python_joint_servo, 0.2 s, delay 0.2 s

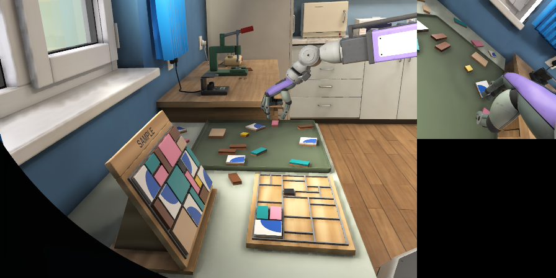R joints 21 80 57 12 -45 -19, 657 -187 836, 0 1 -100, 99 -13 0, 33, tips 15 24 122, 24 72 123, 6 71 123, -9 31 79, -18 32 70. Torso joints 630. Base. Camera 777 1093 1205, 9 -94 -33, -100 -8 -4
arm.servo_j([0.368, 1.396, 0.057, 0.215, -0.778, -0.339])
arm.gripper.move(0.033)
arm.move_thumb(0.015, 0.024, 0.122)
arm.move_index(0.024, 0.072, 0.123)
arm.move_middle(0.006, 0.071, 0.123)
arm.move_ring(-0.009, 0.031, 0.079)
arm.move_little(-0.018, 0.032, 0.070)
torso.move(0.630)
base.move(0.000, 0.000, 0.000)

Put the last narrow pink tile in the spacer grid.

arm.servo_j([0.432, 1.380, 0.073, 0.250, -0.771, -0.418])
arm.move_ring(-0.009, 0.031, 0.078)
arm.move_little(-0.018, 0.032, 0.071)
